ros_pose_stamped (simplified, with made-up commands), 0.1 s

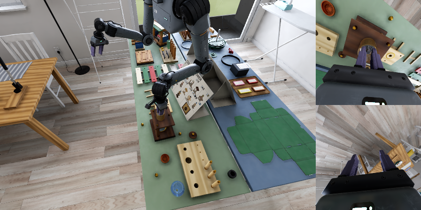R 507 -268 371, 42 -2 -91, 74 58 33, 64. L 271 345 214, 1 0 -100, 6 -100 0, 17. Base. Camera 495 844 974, -24 -58 -78, -90 43 -3
right_pose: {position: {x: 0.5072, y: -0.2682, z: 0.3708}, orientation: {x: 0.448, y: 0.868, z: 0.091, w: 0.195}}
right_gripper: {position: 0.0636}
left_pose: {position: {x: 0.2708, y: 0.3445, z: 0.2137}, orientation: {x: -0.999, y: -0.031, z: -0.005, w: 0.002}}
left_gripper: {position: 0.0175}
base: {forward: 0.0000, left: 0.0000, turn_left: 0.000}

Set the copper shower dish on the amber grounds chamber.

right_pose: {position: {x: 0.5073, y: -0.2678, z: 0.3708}, orientation: {x: 0.448, y: 0.868, z: 0.091, w: 0.195}}
left_pose: {position: {x: 0.2712, y: 0.3454, z: 0.2297}, orientation: {x: -0.999, y: -0.031, z: -0.005, w: 0.002}}
base: {forward: 0.0002, left: 0.0001, turn_left: 0.000}
